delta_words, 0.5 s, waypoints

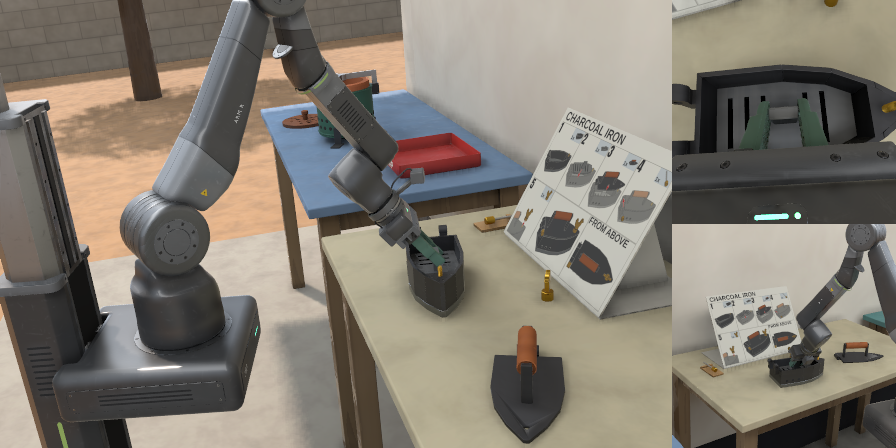R 132 603 1346, 64 77 -2, -2 -1 -100, 28. Camera 1469, -4 36 93, 99 10 0

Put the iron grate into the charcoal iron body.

R left 1 down 17 tipaway 0 close 27
